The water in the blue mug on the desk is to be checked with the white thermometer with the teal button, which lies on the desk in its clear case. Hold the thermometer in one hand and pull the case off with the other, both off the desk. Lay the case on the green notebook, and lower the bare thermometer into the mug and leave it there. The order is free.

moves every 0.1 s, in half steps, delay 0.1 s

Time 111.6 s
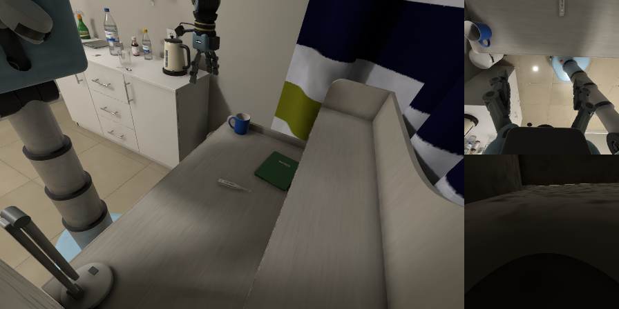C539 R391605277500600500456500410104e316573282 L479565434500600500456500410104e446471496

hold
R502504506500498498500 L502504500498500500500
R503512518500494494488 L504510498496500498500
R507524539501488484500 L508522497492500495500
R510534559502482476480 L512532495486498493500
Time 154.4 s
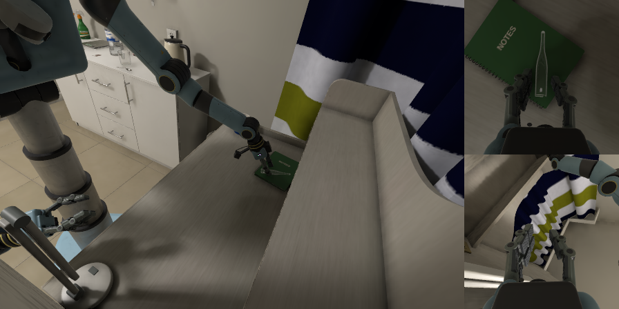C539 R422613328589467532455456578030e314583337 L557647416553585499498500400037e456565429

hold
L496496500
L494490500
L490480501
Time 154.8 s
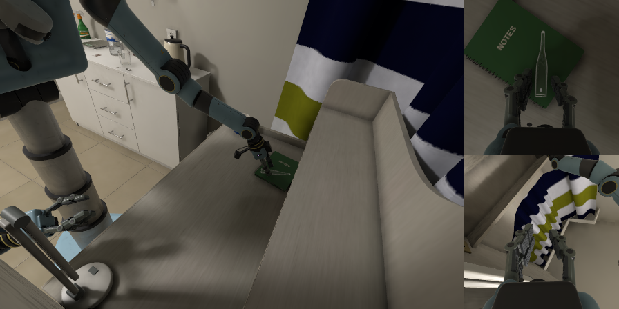C539 R422613328589467532455456578030e314583337 L557647415553585499498500400037e454566430

L482472503
L472462504
L462454505
L449448506
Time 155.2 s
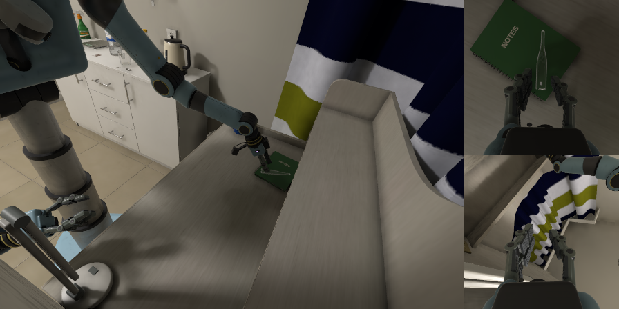C539 R422613328589467533455456578030e314583337 L552640416553585499498500400037e445573436

L439444508
L429444509
L427446511
L433454509
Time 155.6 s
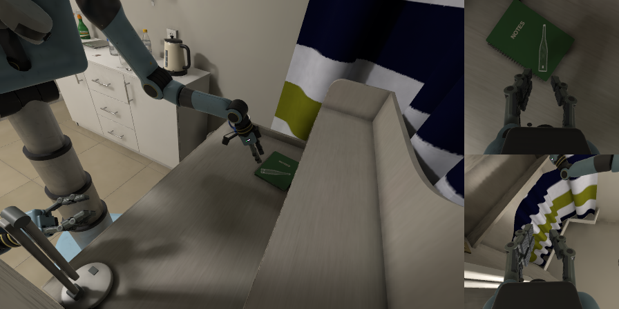C539 R422613328589467533455456578030e314583337 L539629417553585499498500400037e432580446

L445462508
L461474507
L476486504
L490494501
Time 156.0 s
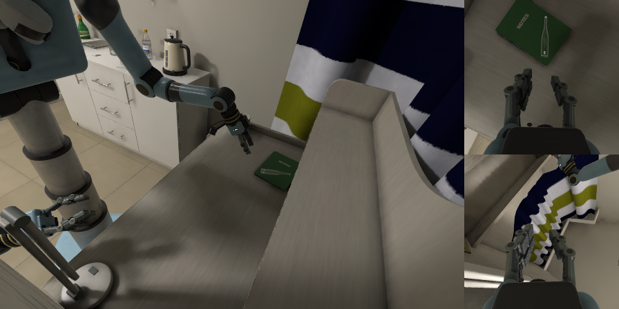C539 R422613328589467533455456578030e314583337 L529622418553585499497500400037e426582452

hold
L500498500
hold
hold
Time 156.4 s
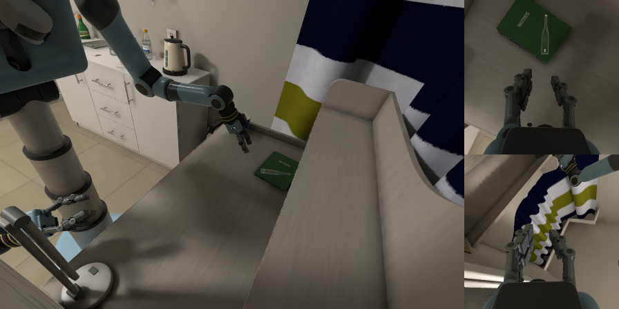C539 R422613328589467533455456578030e314583337 L528622418553585499497500400037e426582452

hold
hold
hold
hold
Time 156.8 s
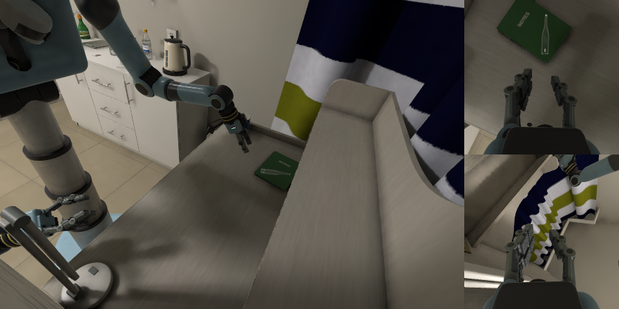C539 R422613328589467532455456578030e314583337 L528622418553585499497500400037e426582452

hold
hold
hold
hold
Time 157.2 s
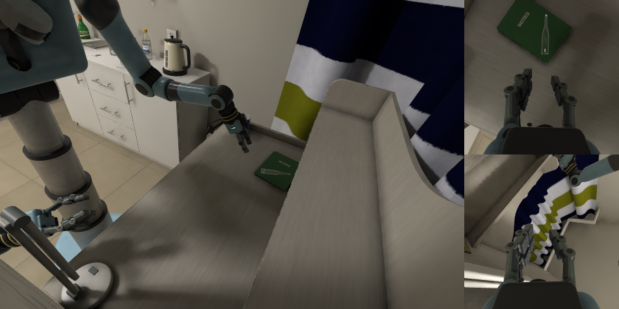C539 R422613328589467532455456578030e314583337 L528622418553585499497500400037e426582452

hold
hold
hold
hold
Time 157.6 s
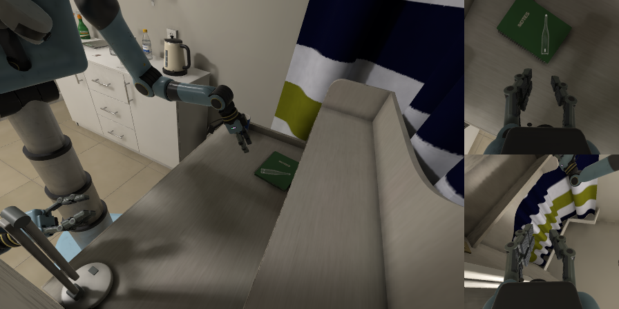C539 R422613328589467532455456578030e314583337 L528622418553585499497500400037e426582452

done
